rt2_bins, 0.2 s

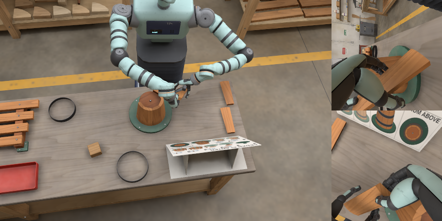R 508 69 1004, -70 32 -64, 68 1 -74, 11, tips 13 26 105, 19 50 105, 4 50 105. L 454 92 950, 50 -22 -84, 35 94 -4, 61, tips 13 -3 105, 18 -76 105, 3 -76 105. Base. Camera 1271 -78 2381, -45 5 -89, 3 100 4

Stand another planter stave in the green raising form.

0 128 128 128 128 128 128 255 128 128 128 128 128 128 128 128 128 121 138 142 129 131 130 63 128 128 128 128 128 128 128 128 128 128 128 128
